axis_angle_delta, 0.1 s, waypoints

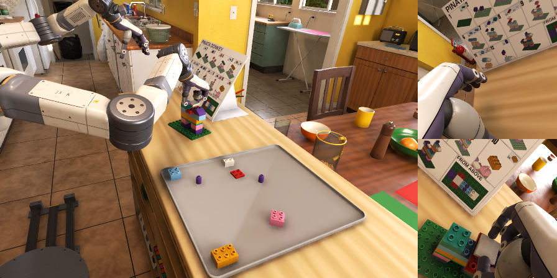R 660 -282 115, 1 10 -99, 100 -9 1, 16, tips 17 25 106, 17 68 107, 6 44 64, -10 41 58, -22 42 52. L 625 32 248, 0 0 -100, -100 0 0, 96, tips 15 12 123, 21 -106 124, 4 -106 125, -13 -107 122, -28 -104 102. Camera 29 -944 495, 64 59 -50, 69 -72 4

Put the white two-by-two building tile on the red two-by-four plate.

right position: 0.0 -0.1 -0.8; rotation: 0.42 -0.91 -0.05 0.3; gripper: 0.1; thumb: 0.0 0.2 -0.1; index: 0.0 -0.4 -0.2; middle: 0.0 0.0 0.1; ring: 0.0 0.0 0.0; little: 0.0 0.0 0.0
left position: 0.0 -0.1 0.0; rotation: -0.01 -0.09 1.00 0.1
